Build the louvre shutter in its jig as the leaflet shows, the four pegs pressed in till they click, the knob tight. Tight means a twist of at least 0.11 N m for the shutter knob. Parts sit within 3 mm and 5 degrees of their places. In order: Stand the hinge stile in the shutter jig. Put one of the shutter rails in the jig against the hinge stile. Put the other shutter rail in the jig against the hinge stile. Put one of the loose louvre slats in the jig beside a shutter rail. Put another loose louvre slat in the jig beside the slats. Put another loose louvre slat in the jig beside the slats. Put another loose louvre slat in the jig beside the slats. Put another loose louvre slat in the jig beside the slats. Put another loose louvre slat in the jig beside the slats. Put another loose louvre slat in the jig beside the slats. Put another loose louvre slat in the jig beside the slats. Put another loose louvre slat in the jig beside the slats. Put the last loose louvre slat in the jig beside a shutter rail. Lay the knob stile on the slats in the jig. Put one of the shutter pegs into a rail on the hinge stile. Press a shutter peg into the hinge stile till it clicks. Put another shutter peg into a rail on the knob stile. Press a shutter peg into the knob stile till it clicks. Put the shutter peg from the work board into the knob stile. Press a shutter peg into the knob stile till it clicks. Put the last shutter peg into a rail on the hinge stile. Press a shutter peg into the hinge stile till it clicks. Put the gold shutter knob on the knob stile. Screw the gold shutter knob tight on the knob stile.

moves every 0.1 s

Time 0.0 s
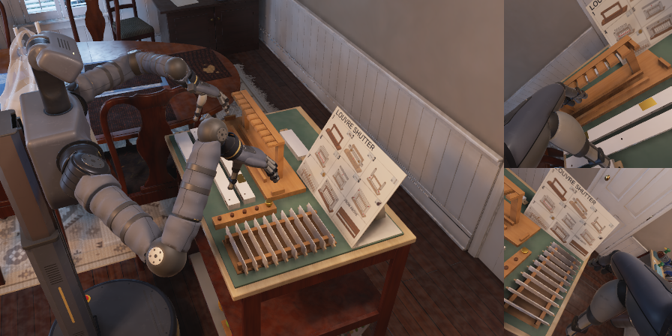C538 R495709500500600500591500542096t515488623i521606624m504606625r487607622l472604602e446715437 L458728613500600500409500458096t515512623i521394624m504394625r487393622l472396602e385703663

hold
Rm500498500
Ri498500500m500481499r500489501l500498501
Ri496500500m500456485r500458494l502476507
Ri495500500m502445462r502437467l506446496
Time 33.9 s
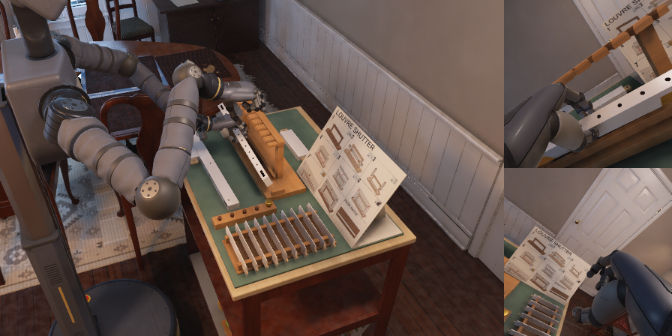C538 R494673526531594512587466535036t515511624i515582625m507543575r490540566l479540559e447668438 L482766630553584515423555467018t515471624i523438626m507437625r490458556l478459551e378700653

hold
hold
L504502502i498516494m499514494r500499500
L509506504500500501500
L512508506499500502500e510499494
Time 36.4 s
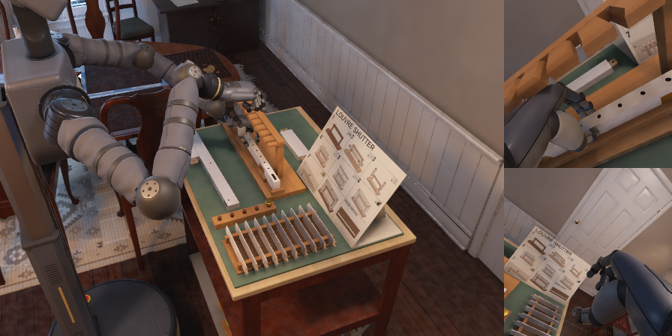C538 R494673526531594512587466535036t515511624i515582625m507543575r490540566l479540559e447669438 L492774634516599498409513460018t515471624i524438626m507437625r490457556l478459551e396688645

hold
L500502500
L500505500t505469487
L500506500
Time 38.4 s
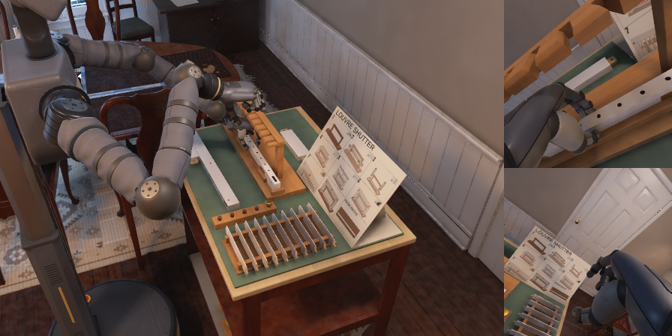C538 R494673526531594512587466535036t515511624i515582625m507543575r490540566l479540559e447669438 L493777634516599498409513460024t515473624i525435626m506435625r490457556l478459551e397690643

Lt500507500i500491500m500492500r500501502l500501501
Lt500506500i499492500r500501504l500501504
Li499495500m500496500l500501503
Lt500501500r500501506l501501505
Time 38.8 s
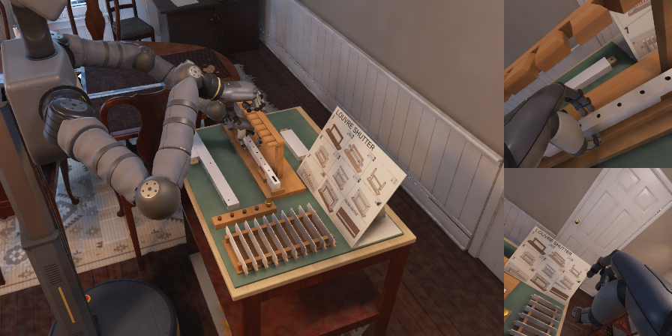C538 R494673526531594512587466535036t515511624i515582625m507543575r490540566l479540559e447669438 L493777634516599498409514460037t515479624i524427626m507428626r490459560l478460554e397690643

Ll501501504
L500499500501500499500t500499500i500501499r500501505l501501504
L499499500502500496500r500500502
L498498500503500492500r500500502
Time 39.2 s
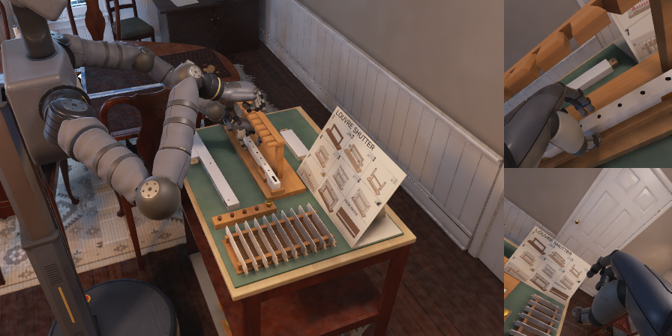C538 R494673526531594512587466535036t515511624i515582625m507543575r490540566l479540559e447669438 L493777634518598500410516460036t515479624i524428625m507428626r490460565l479461559e396691644

L496495499505500487500l500500501e483513509
L496492499506500483500e481517509
L496491498507500482500e480519506
L490491496506500485500
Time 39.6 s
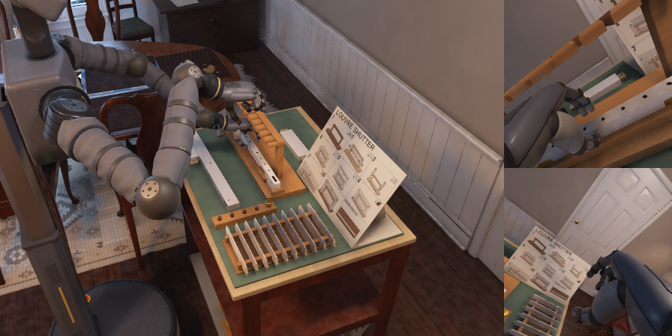C538 R494673526531594512587466536036t515511624i515582625m507543575r490540566l479540559e447669438 L492773634541591509417542463036t515479624i524428625m507428626r490459566l478461560e388698647

L482491492504500489500
L472491489502500493500
L462492486e475501518
R499499500 L454496491498501500500e471496522
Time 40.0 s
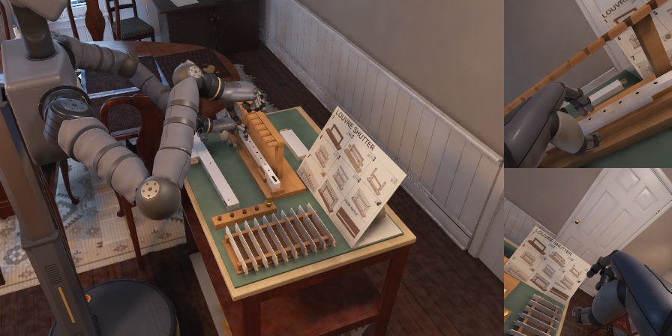C538 R494673526531594512587466536036t515511624i515582625m507543575r490540566l479540559e447669438 L479769629549586511421550465036t515479624i524428625m507428626r490459566l478461560e378701653

L450503502494503503500e465493525
L460505508494503503500
L480504506496502502500
hold
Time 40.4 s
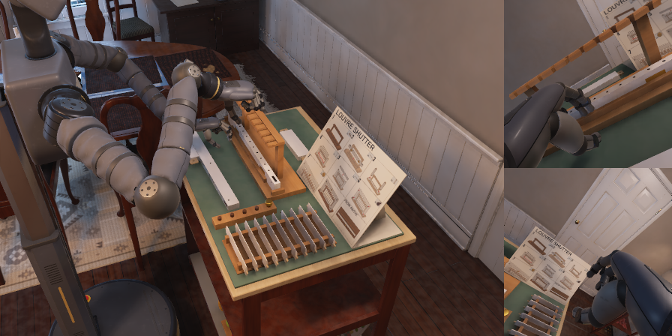C538 R494672526532594512587466536036t515511624i515582625m507543575r490540566l479540559e447668438 L465771630547588504418545464036t515479624i524428625m507428626r490459566l478461560e367698661

L501500500500500501500
hold
hold
Lt500501500i500498501m500501499
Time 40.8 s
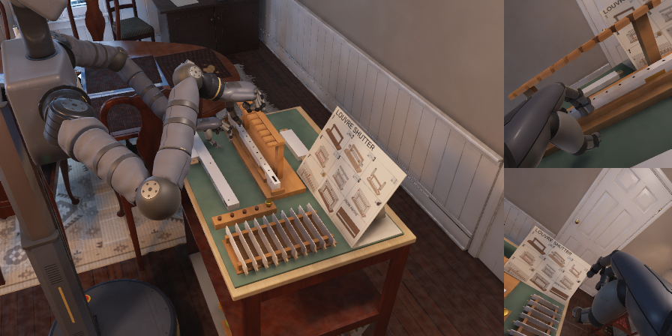C538 R494673526531594512587466535036t515511624i515582625m507543575r490540566l479540559e447668438 L466771630546589504418545464036t515479624i524428625m507428625r490459566l478461560e367698661

Lt500508501i498490502m499509495
Lt500520502i496478502m499525477
Lt500528499i493473499m499525462
Lt500525497i494477496m503517459
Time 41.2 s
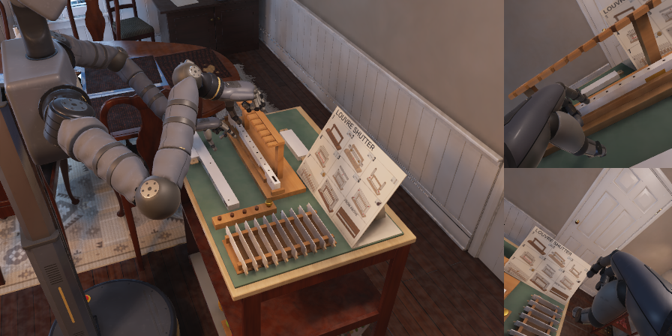C538 R494673526531594512587466535036t515511624i515582625m507543575r490540566l479540559e447668438 L465771630546589504418545464058t515501625i519402626m506454594r490459566l478461560e367698661

Li495488497m502505472
Lm500502490
Lm500500496
hold
Li500499500
